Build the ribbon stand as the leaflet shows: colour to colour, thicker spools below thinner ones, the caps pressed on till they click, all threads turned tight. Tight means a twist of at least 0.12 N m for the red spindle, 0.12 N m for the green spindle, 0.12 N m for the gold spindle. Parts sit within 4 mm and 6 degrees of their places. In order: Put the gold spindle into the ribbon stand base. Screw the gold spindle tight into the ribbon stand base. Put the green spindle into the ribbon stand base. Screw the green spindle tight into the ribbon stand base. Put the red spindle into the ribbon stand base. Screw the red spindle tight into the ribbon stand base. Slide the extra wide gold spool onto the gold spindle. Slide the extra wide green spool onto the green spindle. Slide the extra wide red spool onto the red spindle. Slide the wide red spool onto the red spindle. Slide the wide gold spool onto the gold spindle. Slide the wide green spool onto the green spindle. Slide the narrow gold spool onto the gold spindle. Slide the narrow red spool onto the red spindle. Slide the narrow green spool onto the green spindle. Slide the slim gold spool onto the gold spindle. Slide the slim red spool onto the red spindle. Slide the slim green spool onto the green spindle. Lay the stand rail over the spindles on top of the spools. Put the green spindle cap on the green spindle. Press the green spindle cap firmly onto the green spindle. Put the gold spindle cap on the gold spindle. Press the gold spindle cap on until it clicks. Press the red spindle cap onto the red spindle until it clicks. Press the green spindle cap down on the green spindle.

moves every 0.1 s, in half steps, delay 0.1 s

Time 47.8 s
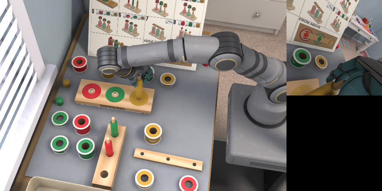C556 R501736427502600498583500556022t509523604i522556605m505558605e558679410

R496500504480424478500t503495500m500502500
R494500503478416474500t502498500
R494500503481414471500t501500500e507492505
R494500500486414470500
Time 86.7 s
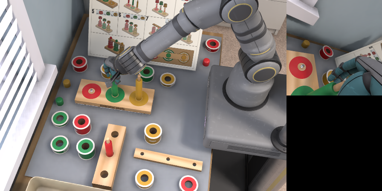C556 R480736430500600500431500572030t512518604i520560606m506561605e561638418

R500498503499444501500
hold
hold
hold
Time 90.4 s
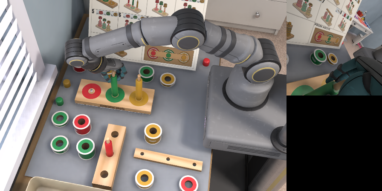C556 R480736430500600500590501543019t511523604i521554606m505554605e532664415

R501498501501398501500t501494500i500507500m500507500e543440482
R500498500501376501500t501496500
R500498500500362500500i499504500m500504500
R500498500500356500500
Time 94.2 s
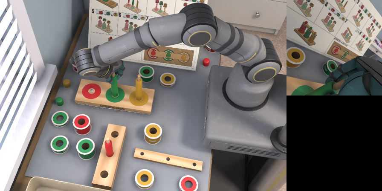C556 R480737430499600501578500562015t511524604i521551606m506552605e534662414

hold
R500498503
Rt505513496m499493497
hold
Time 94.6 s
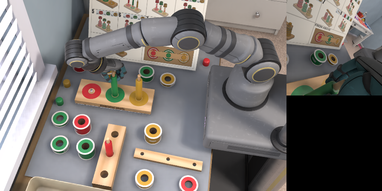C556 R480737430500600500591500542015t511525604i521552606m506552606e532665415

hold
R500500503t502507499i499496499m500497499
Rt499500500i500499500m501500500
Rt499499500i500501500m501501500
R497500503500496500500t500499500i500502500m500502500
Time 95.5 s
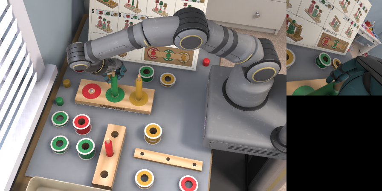C556 R480737430500600500580500560022t511521605i521555606m506556606e533663414

R501498501500362500500i499505500m500504500
R501498499500356500500
R501498499500356500500
R501498499501356501500
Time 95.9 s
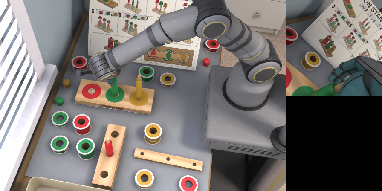C556 R480737430500600499505501600031t512518605i520561606m506561606e547647413

R501498499501356501500
R501500499500358500500
R501500499500370500500
R501500501500388500500
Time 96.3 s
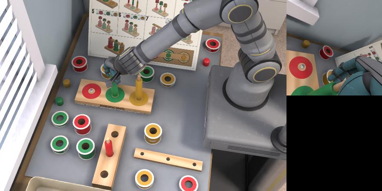C556 R480737430500600500431500572031t512518605i520561606m506561606e560639417

R501498501499426501500
R500498503499462501500
hold
hold
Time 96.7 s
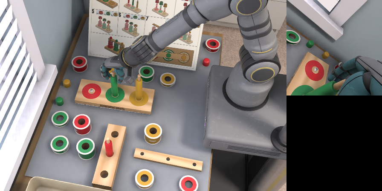C556 R480737430500600500411500546031t512518605i520561606m506561606e563637419

hold
R500500503500500500500t501504500i500495500m499496500
Rt501507500i500493500m499494500
Ri500493500m500494500
Rt500505500i500493499m500494499
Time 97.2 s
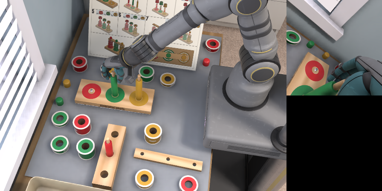C556 R480737430500600500411500546023t513522605i520556606m505557606e563637419

Rt500501499i500497499m500499499
Rt500505499i500496499m500498499
Rt501510497i499495498m500496498
R499500501500506500500t501514496i499493498m500495498
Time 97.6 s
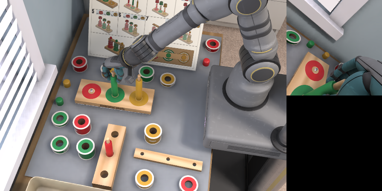C556 R480737430500600500411500546017t513524604i520553605m505553605e563637419

R499500501500532500500t501513496
R499498501500566500500t501513496i499493498m500495498
R499498501500600500500i499493498
R499498501500624500500e441530478
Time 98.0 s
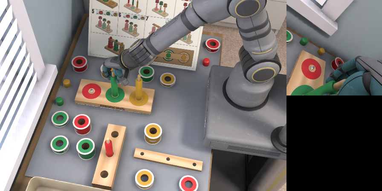C556 R480737430500600500428500570015t512524604i520552605m506552604e560639417

R500498503500638500500t503513496
R500498503500644500500
R501498501500646500500
R500498500501646499500t505515496m499496499
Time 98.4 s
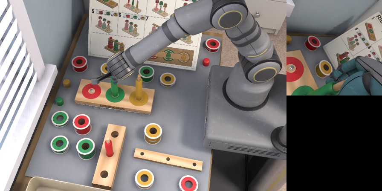C556 R480737430499600499499501600015t511524604i520551605m506552604e548646413

R500498500500646497500
R499498501500644497500
R500498503499632499500
R500498503500612500500
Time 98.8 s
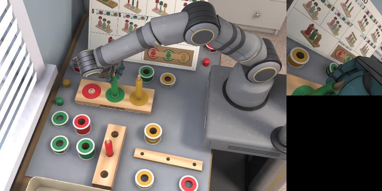C556 R480737430500600500566500575015t511525604i520552605m505552605e538656412

R500498503500576500500
Rt506513496m500495498
hold
hold
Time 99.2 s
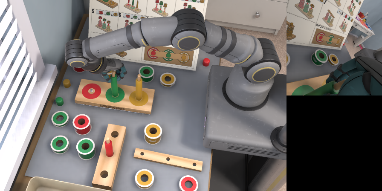C556 R480737430500600500591500542015t512525604i520552605m505552605e532665415

hold
R500500503t503509497i499495498m500496498
R500500503499502499500t501503499i500498499m500499499
Rt500499500i500501500m500501500
R500498503499496499500t500499500i500501500m500501500
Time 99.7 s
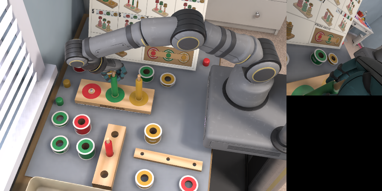C556 R480737430500600500591500541017t513524604i521553605m505553605e531665415

R500498503500468500500t500498500i500502500m500502500
R501498501500434500500t500498500i500503500m500503500e526462487
R501498501500398500500t500494500i500507500m500506500
R501498501500374500500t500495500
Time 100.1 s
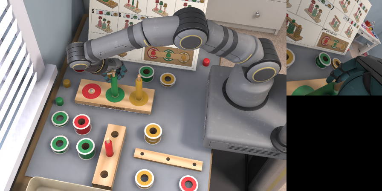C556 R480737430500600500575500566023t513521604i521556605m505556605e535660414

R500498500500362500500
R501498499500356500500t500499500i499502500
R501498499499356501500
R501498499499356501500
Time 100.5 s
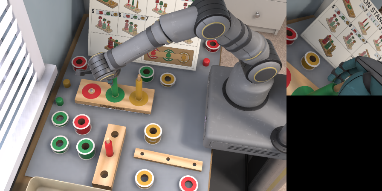C556 R480737430500600500515500599030t513518604i520561605m505560605e543650412

R500498500499356501500m501501500
R501500499500358500500
R503500500500370500500
R503500500499388501500
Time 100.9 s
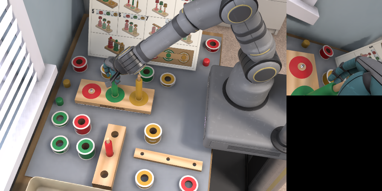C556 R480737430501600500431501572031t513518604i520561605m506561605e560639417

R501498501499426501500
hold
R500498503499486501500
R500500503
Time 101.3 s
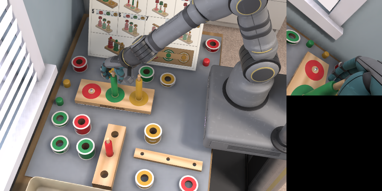C556 R480736430500600500411500546031t513518604i520561605m506561605e563637419

hold
R499500501
Rt500505500i500495500m500495500
R499500501t500510500i500490500m500490500
R499502501t500504500i500498500m500499500
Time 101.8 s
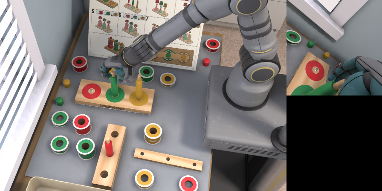C556 R480737430500600499411500546027t513520604i520559605m506559605e563637419

Rt500500501i500499500m500499500
R499500501t500498500i500496500m500496500
Rt500504499i500496500m500496500
Rt501510498i500494499m499495499
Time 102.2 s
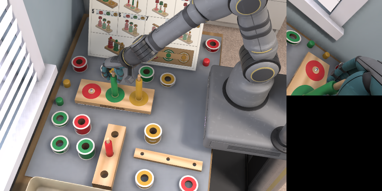C556 R480737430500600499411500546021t512522605i520555605m506556605e563637419

Rt501515496i499493498m499494498
R500500500503518500500
R499500501503548500500t501514496i499492498m500494498
R499500501500584500500
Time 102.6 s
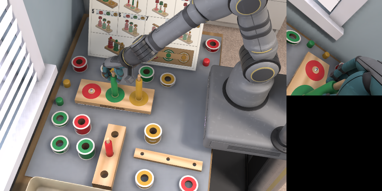C556 R480737430500600500413500550015t512525604i520553605m505552605e562638418

R499498501500614500500e451526480
R499498501500632500500t503514496
R499500501500642500500
R500500500500644500500
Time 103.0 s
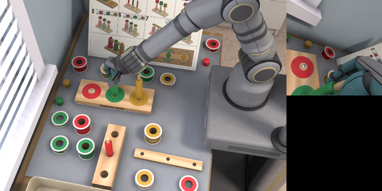C556 R480737430500600500460500592015t511524604i520551605m505552605e553643414

R500500500500646500500
R500500500501646499500
R500500500501646499500
R499498501499638499500t505514496
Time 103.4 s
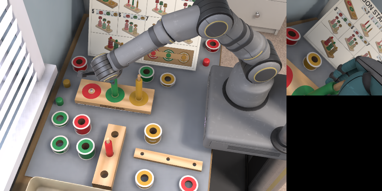C556 R480737430499600500531500595015t510524604i520551605m505552605e543651412

R499498501499624499500
R499498501499594499500
R499500501500556500500
hold
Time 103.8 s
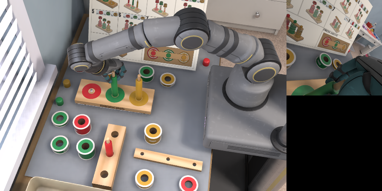C556 R480737430500600500588500547015t511525604i521552606m505552605e532665415

hold
R500498503t505513496i498493497
hold
Rt504510497i498494498m500495498
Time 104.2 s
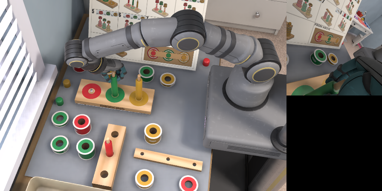C556 R480737430500600500591500541015t512525604i520552605m505552605e532665415

R500500503t501503499i500498499m500498499
R500500503497498500500t499500500i501500500m500501500
Rt499499500i501501500m500502500
R499498501499494499500t500498500i500502500m500502500
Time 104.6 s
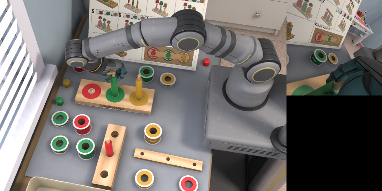C556 R480737430500600500591500542017t511523604i521553605m505553605e532665415

R499498501500468500500t500498500i500503500m500503500
R500498500500434500500t501495500i500507500m500506500e525462488
R501498501499400501500i499507500m500507500
R501498501501376501500i499505500m500505500
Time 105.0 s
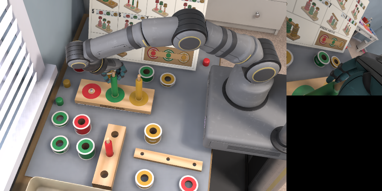C556 R480737430500600499580500560025t511520604i521558605m505558605e535660414

R501498501501362501500m500502500
R501498499501356501500t501499500
R500498500500356500500t501500500m500499500
R500498500500356500500
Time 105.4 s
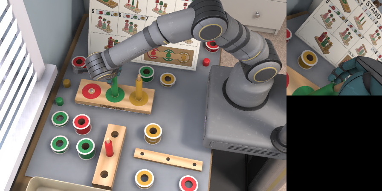C556 R480737430500600500515500599031t512518604i520561605m505561605e547647412

R500498500500356500500
R501500499500358500500
R504500499499370501500
R503500500499388501500
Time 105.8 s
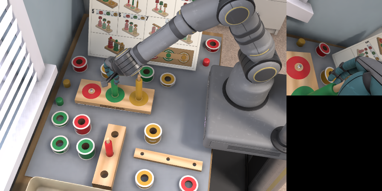C556 R480737430500600500437500578030t513518604i520561605m505560605e560639417

R501498501499426501500
R500498503499462501500
hold
hold
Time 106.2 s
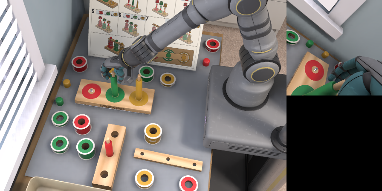C556 R480737430500600500411500546030t513518604i520561605m505560605e563637419

R499500501500500500500
hold
hold
hold
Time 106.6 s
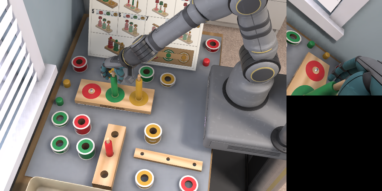C556 R480737430500600500411500546030t513518604i520561605m505560605e563637419

R500500503t500505500i500495500m500495500
Rt500510500
Rt500504500i500495500m500495500
Rt500504500i500494500m500495500
Rt500498500i500495500m500495500
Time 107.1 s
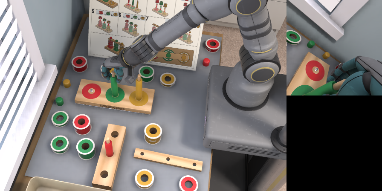C556 R480737430500600500411500546020t513523605i520555605m505555605e563637419

Rt500503499i500499499m500499499
Rt501509498i499498499m500498499
R501500501500506500500t501515496i499497498m500497498
R501500501500532500500i499496499m500496498
R499500501500566500500t501514496i499494498m500494498
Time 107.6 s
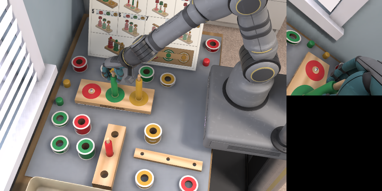C556 R480737430500600500412500547016t513525604i520554605m505553605e563637419

R497500503500602500500t501513496
R497498503500624500500
R499498501501638499500m499496498e427544477
R500498503501644499500t503514496i500496499
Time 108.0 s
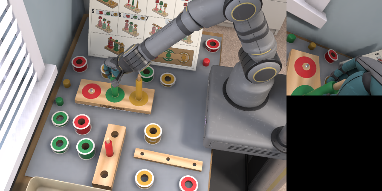C556 R480737430500600499450501587016t511524604i519552604m506552605e555642414

R501500501501646499500
R501500501501646499500
R501500501501646499500
R500500503500642500500
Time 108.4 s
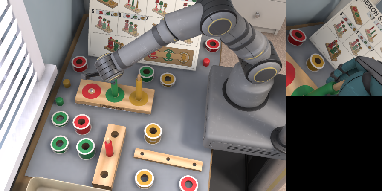C556 R480737430500600500531500595015t511524604i520552605m505552604e541653412

R500498503500630500500
R500498503500612500500
R500498503499576499500
Rt506513496
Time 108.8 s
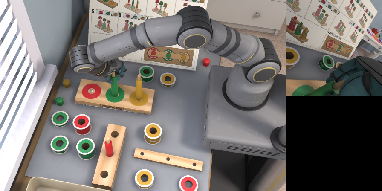C556 R480737430499600500586500552015t510525604i520552605m505553604e532664414

R501498501499516499500
hold
hold
Rt508513496i498496499m500494498
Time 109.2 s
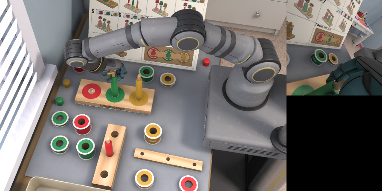C556 R480737430500600500591500542014t509526604i521552605m505553604e532665415

Rt504506498i499498499m500497499
R501500501t499500500i500499500m499500500
Rt500499500i500501500m500501500
Rt500499500i500502500m500502500
R501498501496490498500t501498500i500503500m500503500
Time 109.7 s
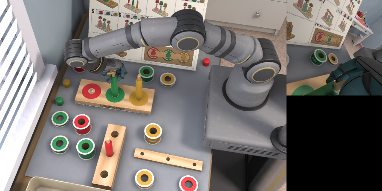C556 R480737430500600500591500542017t509524604i520553605m504554605e532665415

R500498503490472495500t501498500i500503500m500503500
R498498504483450491500t502494500i500505500m500505500
R497500506478434485500t502496500i500505500
R496500504475424479500t502497500
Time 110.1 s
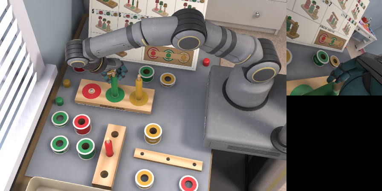C556 R480737430504600494582500557025t510520604i520557605m505558605e532664415

R496500504477418475500t502499501m501502501
R494500503480416472500e500498503
R494500500483416470500
R493500498487416468500t501500500
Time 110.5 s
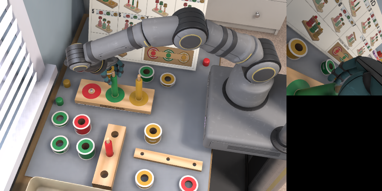C556 R480737430523597488548500588030t512518605i520560605m505561605e532663415

R494502497491416467500
R495502494496416466500
R496502496499416466500
R496502493503416465500
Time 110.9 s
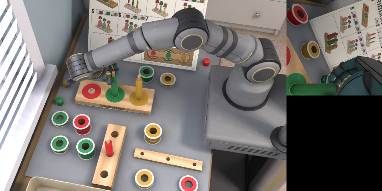C556 R480737430544590500502499600030t513518605i520560605m506561606e533663413

R497502494507416466500
R498502491511416468500
R500502492515418469500
R502502490520418471500
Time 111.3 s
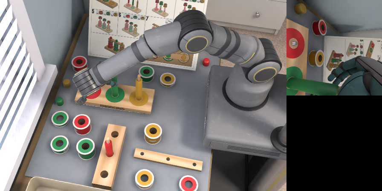C556 R479737430554579528455500589030t513518605i520560605m506561606e536660409

R505504490522416474500
R506504492525416477500e533466486
R507504493528416480500
R507504493528420483500
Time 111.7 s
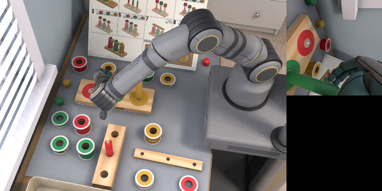C556 R480737429546567558422499563030t513518605i520560605m506561606e539656406

R509502495526428487500
R507502496520446492500
hold
R501502499504486499500
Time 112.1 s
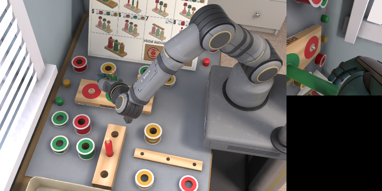C556 R480737429519552583403500522030t513518605i520560605m506561606e545651404

hold
hold
hold
R500500503t500503500i500499501m500497500
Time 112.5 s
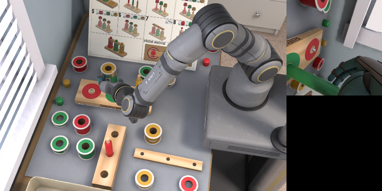C556 R480738429516552584402500519030t513518605i520560605m506561606e546650404

Rt500506500i500496501m500494500
hold
R497498503t500505500i499494500m500494500
Rt500505500i499493500m500494500
Rt500500499i500493500m500499500
